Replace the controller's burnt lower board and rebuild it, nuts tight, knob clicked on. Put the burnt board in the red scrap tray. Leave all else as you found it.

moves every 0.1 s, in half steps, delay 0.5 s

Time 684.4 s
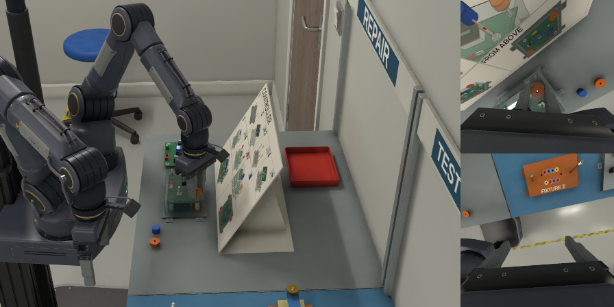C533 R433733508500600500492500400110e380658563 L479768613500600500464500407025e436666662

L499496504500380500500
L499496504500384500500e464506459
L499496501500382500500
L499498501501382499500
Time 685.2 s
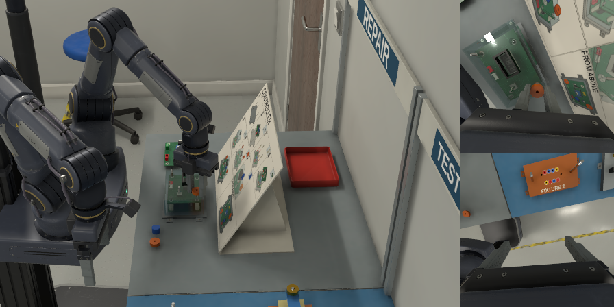C533 R433733508500600500492500400110e380658563 L479767613500600499596500471025e422667648

L499500501500444500500
L499500504500476500500
L499498501500492500500
L499498501
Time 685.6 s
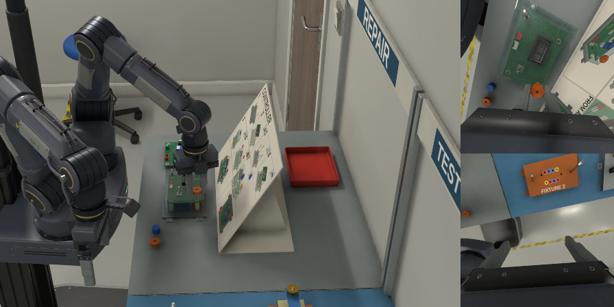C533 R433733508500600500492500400110e380658563 L479767613500600499583500555025e416670640

hold
L497498503
L497490503
L499480501
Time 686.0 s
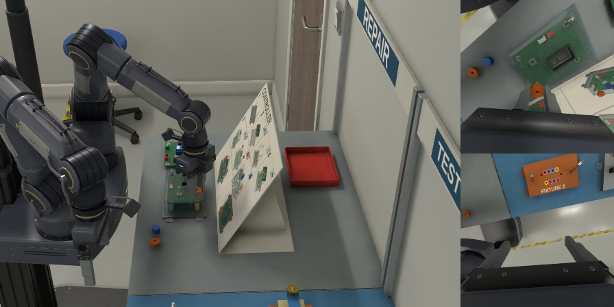C533 R433733508500600500492500400110e380658563 L479767613500600499559501581025e414672637

L499470501
L496464499500508500500
L487468482500546500500
L476480461500586500500
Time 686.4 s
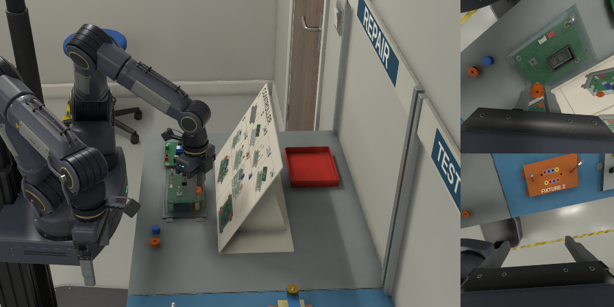C533 R433733508500600500492500400110e380658563 L479766613500600500559500581025e414671637

L463496436500606500500
L456510418500608500500
L448520409499612499500
L450526410499610499500
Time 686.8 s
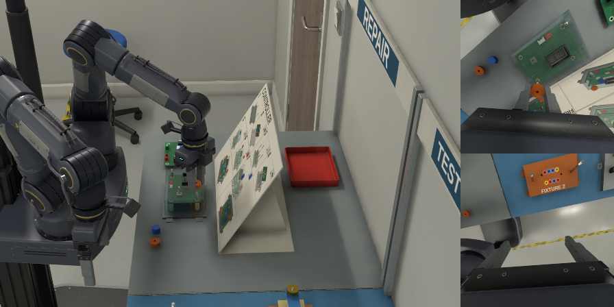C533 R433733508500600500492500400110e380658563 L478760612500600500569500572025e413669640

L450528410500610500500
L450530410500612500500
L453530418499608501500
L456532424499608501500
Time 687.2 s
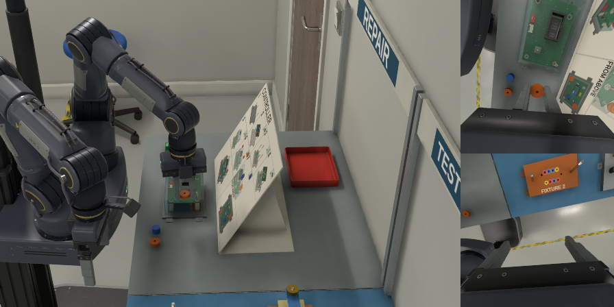C533 R433733508500600500492500400110e380658563 L470762595500600500600500499025e414670640

L465534441497610500500
L477530463497602500500e518524481
L489516482499564499500e511514488
L494506495500524500500
